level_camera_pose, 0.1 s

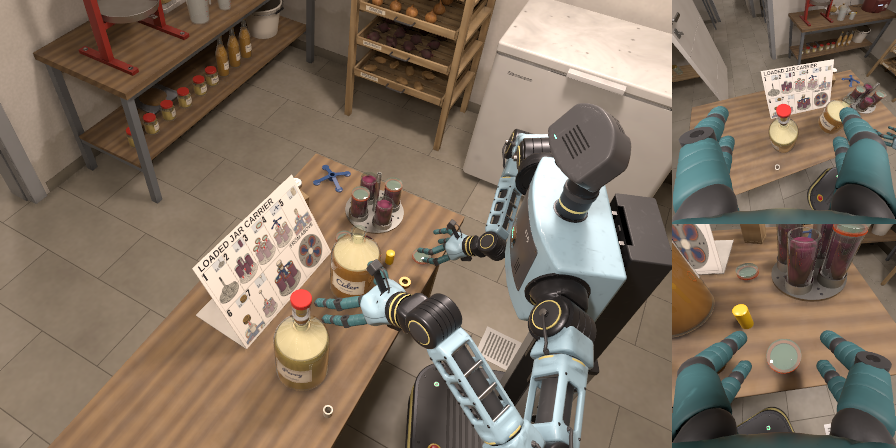R 348 1356 1084, -63 62 48, 61 0 80, 76, tips 19 -46 131, 19 46 131, -19 46 131, -19 -46 131. L 63 892 597, -54 57 61, 75 0 66, 112, tips 19 66 131, 19 -66 131, -19 -66 131, -19 66 131. Base. Camera 2198, 3 76 65, 100 -4 0
R587839521437562548561500580076t500500500i500500500m500500500r500500500 L516723399446557561575500566112t500500500i500500500m500500500r500500500 B500500500

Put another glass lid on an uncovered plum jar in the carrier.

R585843523437562548561500580076
